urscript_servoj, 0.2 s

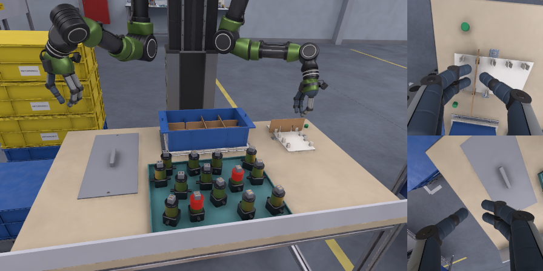R joints 31 -3 119 -42 -107 -111, 343 -460 222, 0 0 -100, 45 89 0, 21, tips 0 -20 146, 12 18 146, -12 18 146. L joints 58 -22 116 30 -75 120, 260 422 104, -8 0 -100, 100 1 -8, 12, tips 0 15 145, 12 -14 147, -12 -14 146. Torso joints 844. Base. Camera 1145 -202 561, -83 19 -52, 19 98 5
servoj([0.5400, -0.0510, 2.0761, -0.7348, -1.8697, -1.9315]) # right
rq_move(212) # right
set_thumb([0.000, -0.020, 0.146]) # right
set_index([0.012, 0.018, 0.146]) # right
set_middle([-0.012, 0.018, 0.146]) # right
servoj([1.0101, -0.3877, 2.0327, 0.5275, -1.3173, 2.0928]) # left
rq_move(230) # left
set_thumb([0.000, 0.015, 0.145]) # left
set_index([0.012, -0.014, 0.147]) # left
set_middle([-0.012, -0.014, 0.146]) # left
set_torso([0.844])
set_base([0.000, 0.000, 0.0000])

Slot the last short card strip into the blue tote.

rq_move(211) # right
set_thumb([0.000, -0.020, 0.145]) # right
set_index([0.012, 0.018, 0.147]) # right
set_middle([-0.012, 0.018, 0.147]) # right
servoj([1.0127, -0.3829, 1.9900, 0.5329, -1.2861, 2.0706]) # left
rq_move(210) # left
set_thumb([0.000, 0.020, 0.145]) # left
set_index([0.012, -0.019, 0.147]) # left
set_middle([-0.012, -0.019, 0.146]) # left
set_base([0.000, 0.000, -0.0002])
